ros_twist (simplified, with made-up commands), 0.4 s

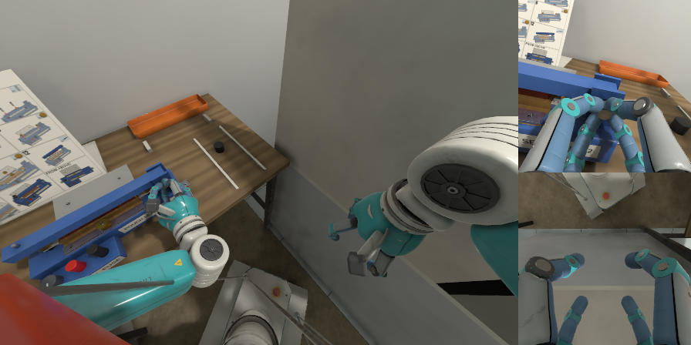R 282 -116 129, 0 -1 -100, 97 25 0, 61, tips 0 -37 123, 38 0 123, 0 37 123, -37 0 123. L 267 315 90, 51 86 -6, 46 -22 86, 9, tips 0 11 122, 11 0 122, 0 -12 123, -12 0 122. Base. Head 20 55. Camera 143 24 456, 54 20 -82, 34 -94 0

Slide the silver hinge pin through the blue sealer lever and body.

right_twist: {linear: {x: 0.000, y: 0.000, z: 0.000}, angular: {x: 0.00, y: 0.00, z: 0.00}}
right_gripper: {position: 0.061}
right_thumb: {thumb_x: 0.000, thumb_y: 0.000, thumb_z: 0.000}
right_index: {index_x: 0.000, index_y: 0.000, index_z: 0.000}
right_middle: {middle_x: 0.000, middle_y: 0.000, middle_z: 0.000}
right_ring: {ring_x: 0.000, ring_y: 0.000, ring_z: 0.000}
left_twist: {linear: {x: 0.011, y: 0.020, z: 0.000}, angular: {x: 0.00, y: 0.00, z: 0.00}}
left_gripper: {position: 0.000}
left_thumb: {thumb_x: 0.000, thumb_y: 0.000, thumb_z: 0.000}
left_index: {index_x: 0.000, index_y: 0.000, index_z: 0.000}
left_middle: {middle_x: 0.000, middle_y: 0.000, middle_z: 0.000}
left_ring: {ring_x: 0.000, ring_y: 0.000, ring_z: 0.000}
cmd_vel: {linear: {x: 0.000, y: 0.000}, angular: {z: 0.000}}
head: {pan: 0.00, tilt: 0.00}
